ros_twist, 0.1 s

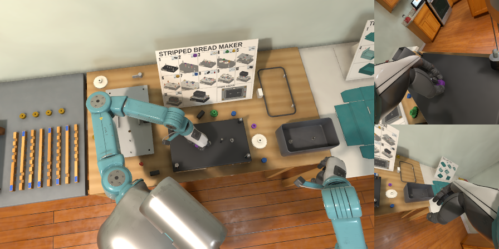R 500 -240 371, 0 0 -100, 100 0 0, 34, tips 15 22 124, 21 71 126, 4 71 125. L 413 141 68, 3 2 -100, -28 96 1, 13, tips 15 -31 124, 24 -59 125, 6 -60 125. Base. Camera 163 -5 1195, 25 20 -95, 62 -78 0

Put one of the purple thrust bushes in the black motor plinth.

right_twist: {linear: {x: 0.000, y: 0.000, z: 0.000}, angular: {x: 0.00, y: 0.00, z: 0.00}}
right_gripper: {position: 0.035}
right_thumb: {thumb_x: 0.000, thumb_y: 0.000, thumb_z: 0.000}
right_index: {index_x: 0.000, index_y: 0.000, index_z: 0.000}
right_middle: {middle_x: 0.000, middle_y: 0.000, middle_z: 0.000}
left_twist: {linear: {x: 0.005, y: -0.007, z: -0.018}, angular: {x: 0.00, y: 0.00, z: 0.00}}
left_gripper: {position: 0.000}
left_thumb: {thumb_x: 0.000, thumb_y: 0.000, thumb_z: 0.000}
left_index: {index_x: 0.000, index_y: 0.000, index_z: 0.000}
left_middle: {middle_x: 0.000, middle_y: 0.000, middle_z: 0.000}
cmd_vel: {linear: {x: 0.000, y: 0.000}, angular: {z: 0.00}}
